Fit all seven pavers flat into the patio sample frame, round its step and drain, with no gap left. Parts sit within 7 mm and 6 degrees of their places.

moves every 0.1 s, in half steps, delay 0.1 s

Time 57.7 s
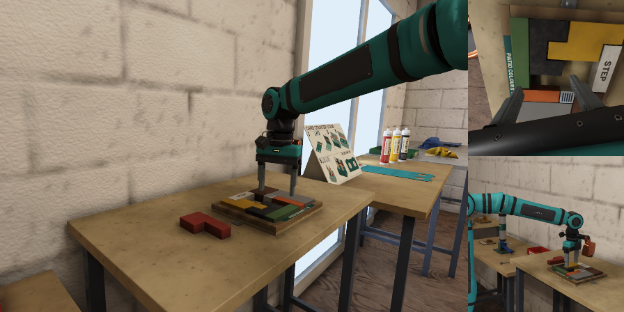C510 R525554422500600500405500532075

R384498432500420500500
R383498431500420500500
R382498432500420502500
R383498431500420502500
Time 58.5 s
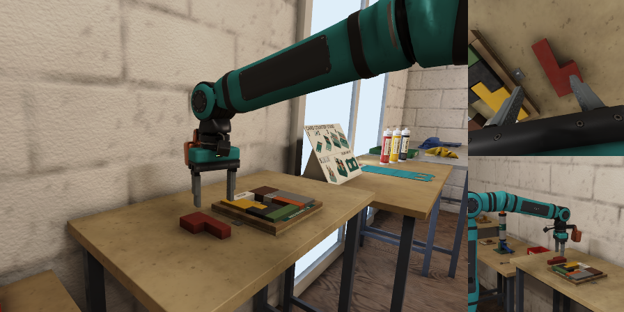C510 R488555401501600500417501444075

R471516481499468502500
hold
hold
hold
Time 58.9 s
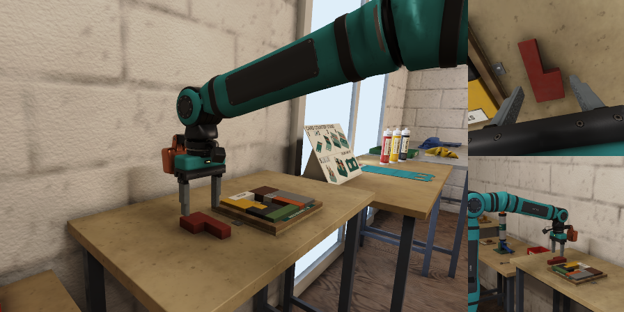C510 R483558398501600500429500430075

hold
hold
hold
R501500501
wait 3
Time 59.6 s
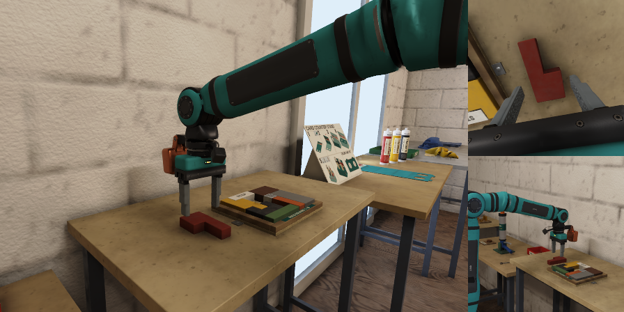C510 R483558398500600500429500430075

hold
R501508499
R501520499
R501530499
R501532499
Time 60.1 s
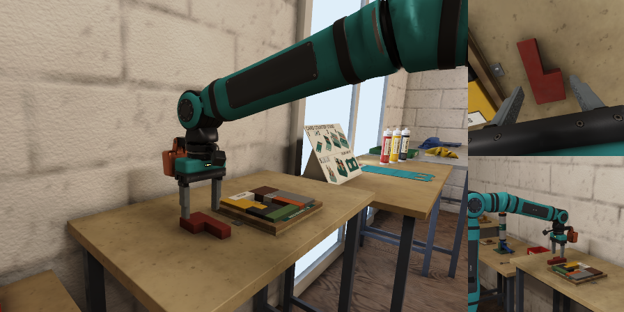C510 R483560398500600500429500430075

R501526499
R501516499501500501500
hold
hold
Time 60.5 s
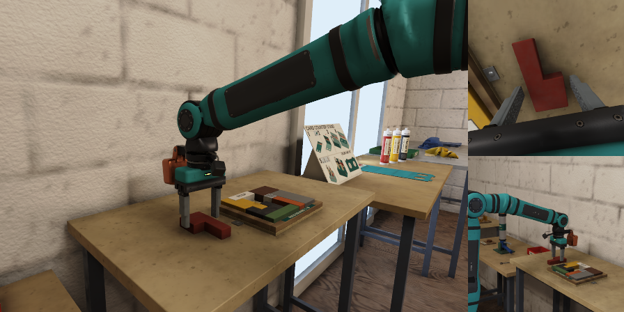C510 R483565398500600500429500430075

hold
hold
R501498499500500500460
R501498499500500500460
R501498499500500500460
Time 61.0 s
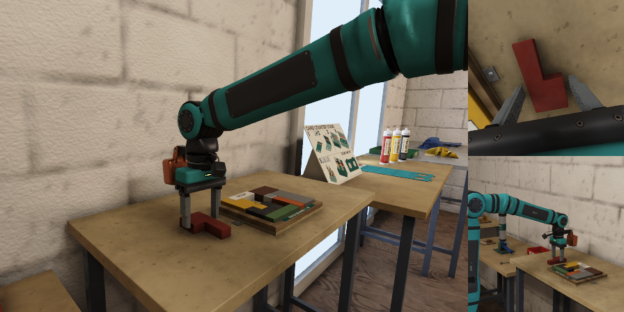C510 R483565398500600500429500430061

R501498499500500500490
R501492499500500500490
R501482499500500500490
R501466499
R501450499
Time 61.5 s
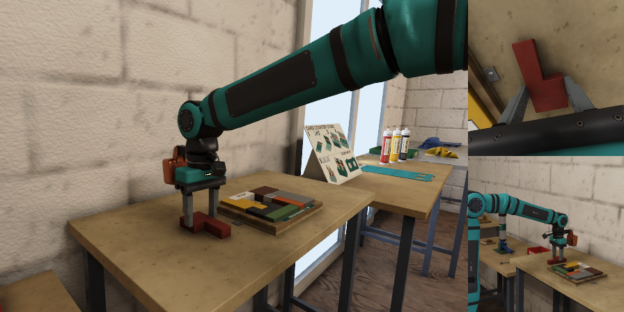C510 R483564398500600500429500430059

R510438507
R527438521
R550450541500498500500
R573468560500496500500
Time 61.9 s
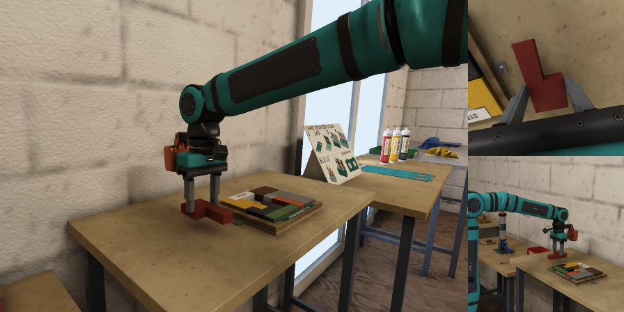C510 R484555399500600500429500430059

R585484573
R595492578500496500500
R596494580501496499500
R597496579501496499500
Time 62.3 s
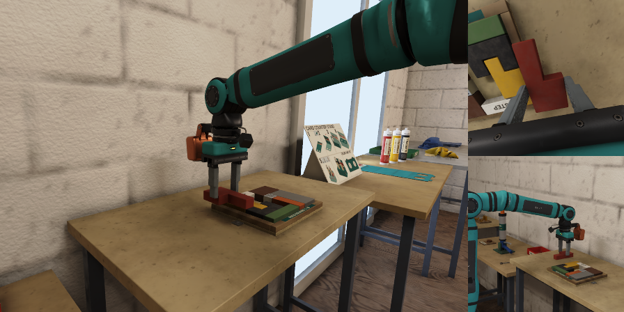C510 R500551413499600499430499428059

R593498577501496499500
R587504571501496499500
R573510560501496499500
R554518543
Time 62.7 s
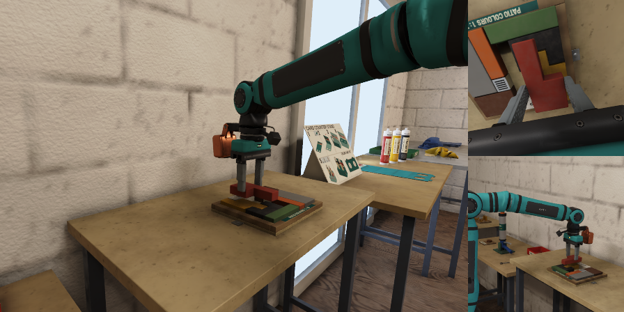C510 R514552425499600500432499427059

R533518527
hold
hold
hold
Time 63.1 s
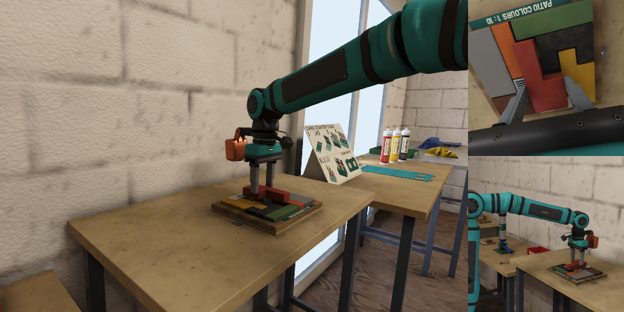C510 R521555431500600500433500426059

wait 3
R500496497
hold
hold
R500498497500498500500
R500504497
R500508497
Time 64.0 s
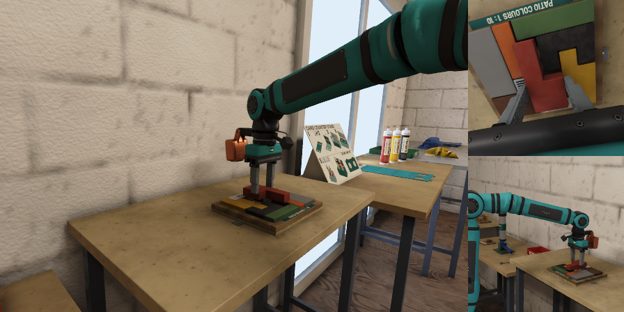C510 R521556431500600500433500426059

R500510497
R500510497
R501510499
R501510499
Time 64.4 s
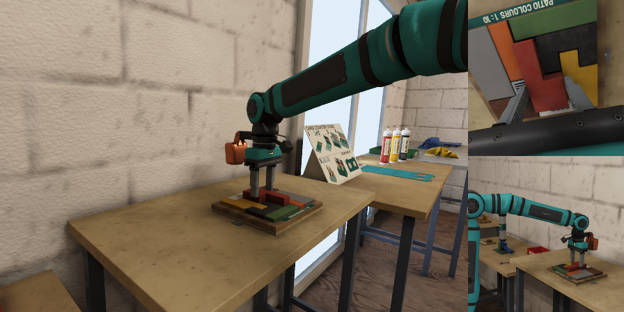C510 R521558431500600500433500425059

R501508499
R500508497
R500508497
R500508497
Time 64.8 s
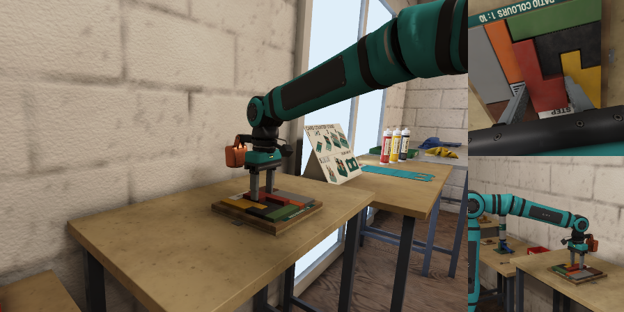C510 R521560431500600500433500425059

hold
hold
hold
R501498499500500500510
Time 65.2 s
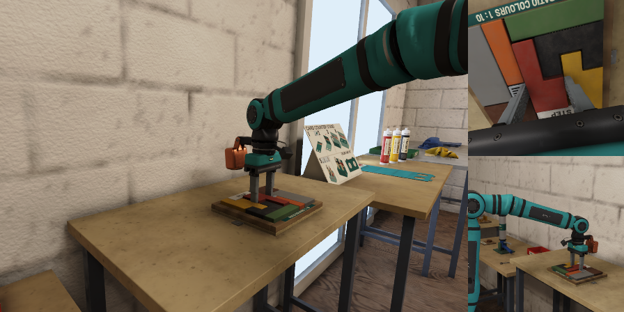C510 R521561431500600500433500425059

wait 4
R500498497
hold
hold
R500482497
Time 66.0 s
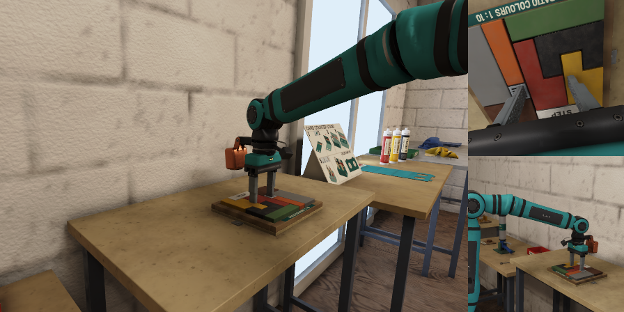C510 R521561431500600500433500425069

R500464497500500500540
R500436497501500501540
R501416499501500501540
R501396499500500500540
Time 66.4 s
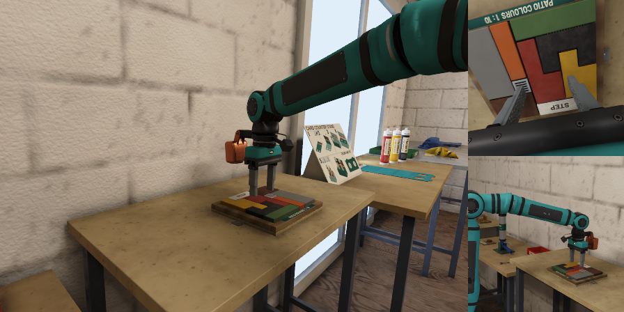C510 R521555431500600500433500425069

R501388499500500500540
R499390499500500500540
R500400497
R500422497
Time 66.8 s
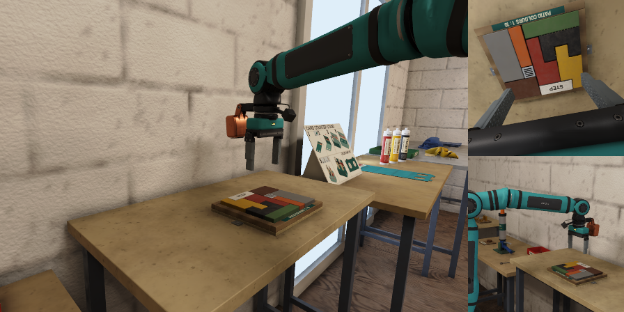C510 R521536431499600500433500425109

R501444499
R501468499
hold
hold
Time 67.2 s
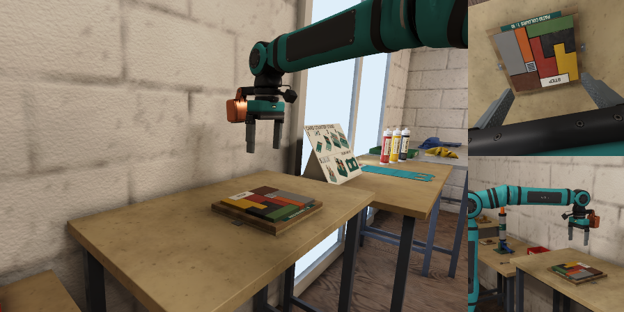C510 R521527431500600500433500425110

hold
hold
hold
hold
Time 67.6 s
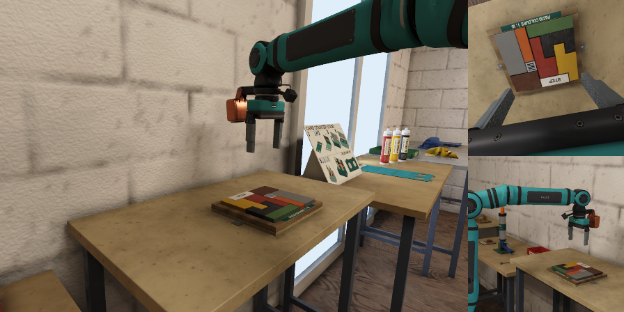C510 R521526431500600500433500425110

hold
hold
hold
hold
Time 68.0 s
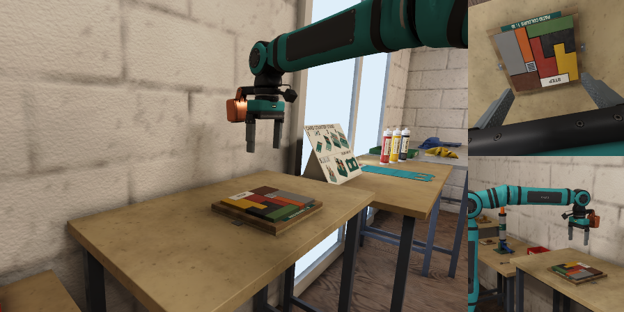C510 R521527431500600500433500425110

done
